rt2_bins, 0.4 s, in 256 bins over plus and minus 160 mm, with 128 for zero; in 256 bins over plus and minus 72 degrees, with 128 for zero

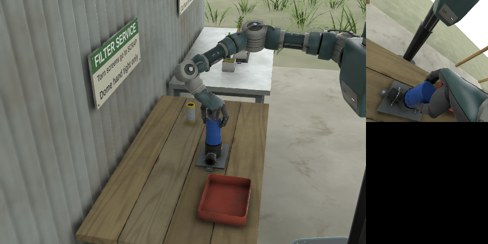R 556 -88 154, 0 1 -100, -91 42 0, 49, tips 15 14 125, 24 78 125, 6 78 125, -10 40 59, -21 40 54. Camera 699 1223 898, -2 -87 -49, -100 3 -2

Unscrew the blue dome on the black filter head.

0 127 127 128 128 128 214 165 127 119 132 128 133 130 128 132 130 128 129 126 127 129 126
